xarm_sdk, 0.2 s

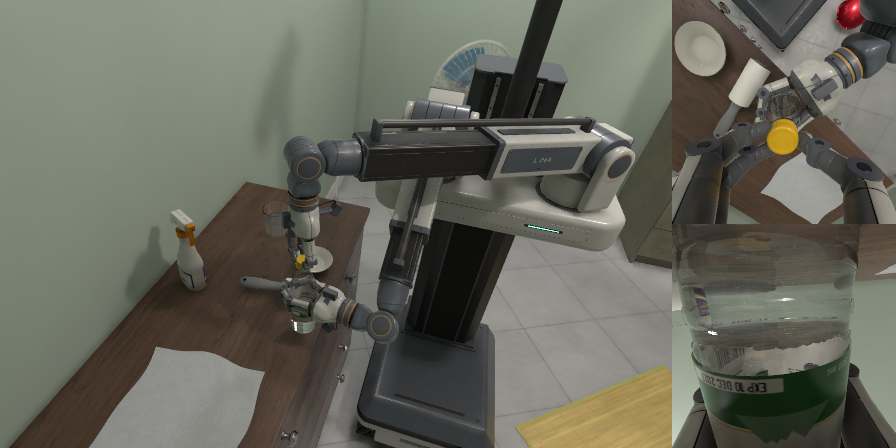R 427 -430 109, -18 -98 -1, 98 -18 -1, 0, tips 0 -8 141, 12 -1 141, -12 -1 140. L 437 -384 215, 1 -1 -100, 76 65 0, 20, tips 0 19 145, 12 -19 145, -12 -16 146. Camera 1055 -155 832, -76 -20 -62, -29 96 5
right.set_servo_cartesian([427.1, -430.3, 108.9, -154.6, 89.3, 105.2])
right.set_gripper_position(0)
right.move_thumb(0.0, -7.6, 140.5)
right.move_index(11.5, -1.0, 140.7)
right.move_middle(-11.5, -1.2, 140.2)
left.set_servo_cartesian([436.9, -383.9, 215.1, -180.0, 0.6, 130.5])
left.set_gripper_position(134)
left.move_thumb(0.0, 19.3, 144.7)
left.move_index(11.5, -19.2, 145.1)
left.move_middle(-11.5, -15.9, 145.6)

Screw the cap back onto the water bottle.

right.set_servo_cartesian([426.7, -429.9, 107.0, -129.6, 89.6, 130.4])
right.move_thumb(0.0, 17.9, 125.1)
right.move_index(11.5, -17.0, 132.2)
right.move_middle(-11.5, -15.8, 132.2)
left.set_servo_cartesian([435.6, -383.5, 214.8, -180.0, 0.5, 120.4])
left.set_gripper_position(35)
left.move_thumb(0.0, -13.9, 126.7)
left.move_index(11.5, 11.2, 129.8)
left.move_middle(-11.5, 9.8, 133.1)
